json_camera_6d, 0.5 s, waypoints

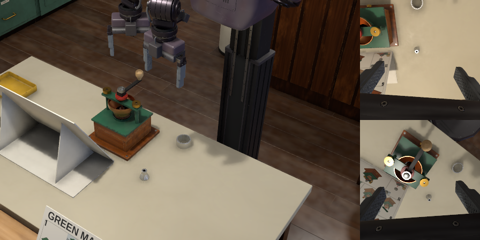R -147 -212 1625, -2 78 63, 100 -3 7, 110. L -45 -128 1481, -3 77 63, 75 44 -50, 110. Base. Camera 1200, 3 -77 -63
{"right": {"position": [-0.147, -0.212, 1.625], "rotation": [-0.074, -0.631, 0.772, 0.997, -0.028, 0.072], "gripper": 0.110}, "left": {"position": [-0.045, -0.128, 1.481], "rotation": [0.666, -0.459, 0.589, 0.746, 0.438, -0.502], "gripper": 0.110}, "base": [0.000, 0.000, 0.000]}

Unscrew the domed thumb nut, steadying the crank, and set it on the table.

{"right": {"position": [-0.145, -0.213, 1.625], "rotation": [-0.073, -0.631, 0.773, 0.997, -0.026, 0.073], "gripper": 0.110}, "left": {"position": [-0.043, -0.129, 1.481], "rotation": [0.666, -0.458, 0.589, 0.746, 0.439, -0.502], "gripper": 0.110}, "base": [0.023, -0.016, 0.017]}
